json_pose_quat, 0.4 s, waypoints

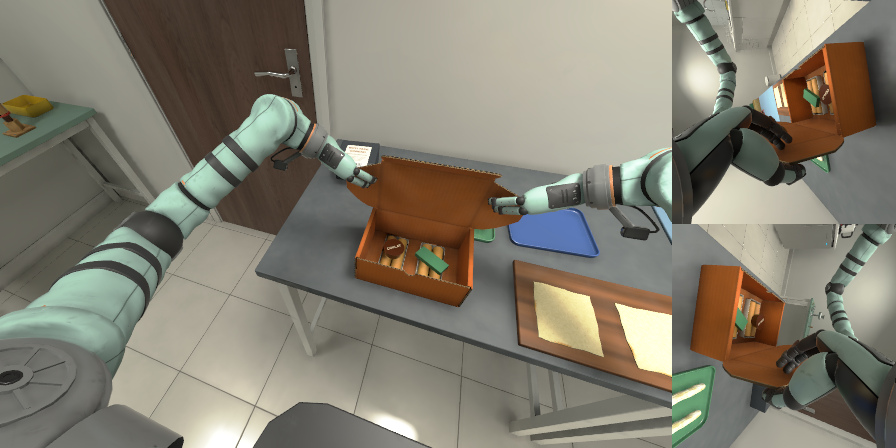R 584 -135 989, 62 37 -69, -52 85 -2, 31, tips 12 17 104, 17 60 105, 3 62 105. L 581 148 989, 63 -36 -69, 52 85 3, 31, tips 12 -17 104, 18 -60 105, 4 -61 105. Base. Head 20 42. Camera 141 29 1361, 60 25 -76, 34 -94 -5
{"right": {"position": [0.584, -0.135, 0.989], "rotation": [0.379, -0.254, 0.884, 0.098], "gripper": 0.031, "thumb": [0.012, 0.017, 0.104], "index": [0.017, 0.060, 0.105], "middle": [0.003, 0.062, 0.105]}, "left": {"position": [0.581, 0.148, 0.989], "rotation": [0.382, 0.253, 0.884, -0.095], "gripper": 0.031, "thumb": [0.012, -0.017, 0.104], "index": [0.018, -0.060, 0.105], "middle": [0.004, -0.061, 0.105]}, "base": [0.000, 0.000, 0.000], "head": [0.348, 0.732]}

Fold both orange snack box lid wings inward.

{"right": {"position": [0.567, -0.126, 0.989], "rotation": [0.401, -0.078, 0.912, 0.026], "gripper": 0.016, "thumb": [0.013, 0.024, 0.104], "index": [0.017, 0.053, 0.105], "middle": [0.004, 0.055, 0.104]}, "left": {"position": [0.564, 0.139, 0.988], "rotation": [0.399, 0.075, 0.914, -0.027], "gripper": 0.010, "thumb": [0.013, -0.030, 0.101], "index": [0.017, -0.050, 0.103], "middle": [0.004, -0.056, 0.103]}, "head": [0.347, 0.730]}
